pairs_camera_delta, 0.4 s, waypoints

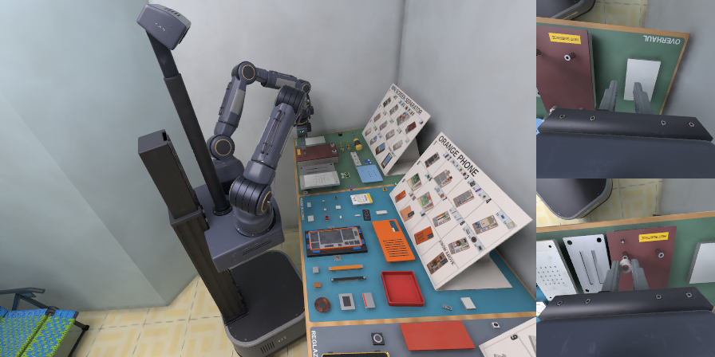R 176 -162 1307, 19 80 57, 4 -59 81, 18. L 210 -276 1439, 19 80 57, 4 -59 81, 25. Base. Camera 766, -19 -80 -57

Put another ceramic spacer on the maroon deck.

R: position x=+1 y=+4 z=+2 rotation rx=+0.1 ry=+0.0 rz=+0.0 grip=-18 | L: position x=+0 y=+0 z=+0 rotation rx=+0.1 ry=-0.1 rz=-0.1 | base forward=+0 left=+0 turn_left=+0.0
